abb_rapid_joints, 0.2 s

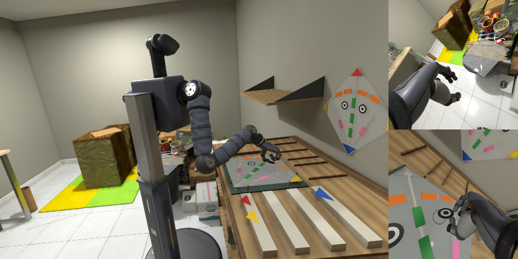R joints -25 17 26 124 0 -75 40, 330 -475 925, 2 -4 -100, 62 -78 5, 6, tips 17 32 107, 18 62 108, 6 43 74, -10 40 66, -21 39 59. L joints 69 77 -83 122 53 -108 134, 400 439 1064, 0 0 -100, 0 -100 0, 33, tips 15 -23 125, 24 -71 126, 6 -71 125, -10 -40 66, -21 -39 59. Torso joints 842. Base. Camera -640 -823 1427, 71 65 -27, 65 -76 -11
T_ROB_R: MoveAbsJ [-25.3,16.6,25.9,124.1,0.0,-74.6,40.1], vmax, fine, tool0;
T_ROB_R: g_MoveTo 5.7;
T_ROB_R: Set_thumb [17.5,32.1,106.6];
T_ROB_R: Set_index [18.0,62.2,107.8];
T_ROB_R: Set_middle [5.8,43.4,74.4];
T_ROB_R: Set_ring [-9.6,40.3,66.0];
T_ROB_R: Set_little [-21.3,38.9,59.3];
T_ROB_L: MoveAbsJ [69.0,76.8,-83.2,122.4,52.6,-107.8,134.3], vmax, fine, tool0;
T_ROB_L: g_MoveTo 32.6;
T_ROB_L: Set_thumb [14.5,-23.0,124.6];
T_ROB_L: Set_index [23.8,-70.5,125.7];
T_ROB_L: Set_middle [6.5,-70.6,125.3];
T_ROB_L: Set_ring [-9.7,-40.1,66.4];
T_ROB_L: Set_little [-21.0,-39.4,59.2];
Set_torso [842.5];
Set_base [0.0,0.0,0.0];

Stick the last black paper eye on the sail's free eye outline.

T_ROB_R: MoveAbsJ [-25.7,16.8,25.7,124.3,1.1,-73.3,39.3], vmax, fine, tool0;
T_ROB_R: g_MoveTo 5.5;
T_ROB_R: Set_thumb [17.5,32.0,106.7];
T_ROB_R: Set_index [17.6,61.8,107.9];
T_ROB_R: Set_middle [5.7,43.5,74.6];
T_ROB_R: Set_ring [-9.6,40.3,66.1];
T_ROB_R: Set_little [-21.3,39.1,59.3];
T_ROB_L: Set_thumb [14.7,-23.1,124.6];
T_ROB_L: Set_index [23.9,-70.5,125.7];
T_ROB_L: Set_middle [6.5,-70.2,125.4];
T_ROB_L: Set_ring [-9.8,-40.0,66.1];
T_ROB_L: Set_little [-20.8,-39.3,59.2];
